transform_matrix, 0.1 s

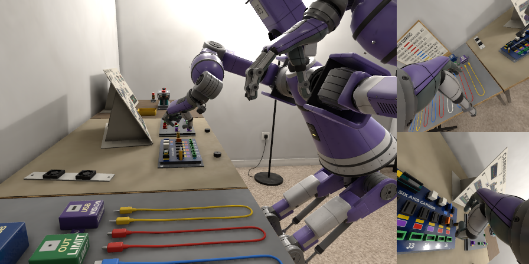R 531 -66 80, -6 -48 -87, 94 -33 12, 17, tips 17 24 106, 17 69 108, 6 43 74, -10 40 65. L 348 367 259, 0 0 -100, -100 0 0, 96, tips 15 12 123, 21 -106 124, 4 -106 125, -13 -107 122. Base. Camera 567 865 317, -11 -96 -26, -99 11 1
right matrix: 0.348 0.936 -0.059 0.531 0.812 -0.332 -0.480 -0.066 -0.469 0.119 -0.875 0.080; gripper: 0.017; thumb: 0.017 0.024 0.106; index: 0.017 0.069 0.108; middle: 0.006 0.043 0.074; ring: -0.010 0.040 0.065
left matrix: -0.002 -1.000 -0.002 0.348 -1.000 0.002 0.001 0.367 -0.001 0.002 -1.000 0.259; gripper: 0.096; thumb: 0.015 0.012 0.123; index: 0.021 -0.106 0.124; middle: 0.004 -0.106 0.125; ring: -0.013 -0.107 0.122
base: 0.000 0.000 0.000

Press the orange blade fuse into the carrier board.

right matrix: 0.455 0.889 -0.056 0.531 0.821 -0.443 -0.359 -0.065 -0.344 0.117 -0.932 0.084; gripper: 0.018; index: 0.016 0.070 0.108; middle: 0.007 0.043 0.074; ring: -0.010 0.041 0.065
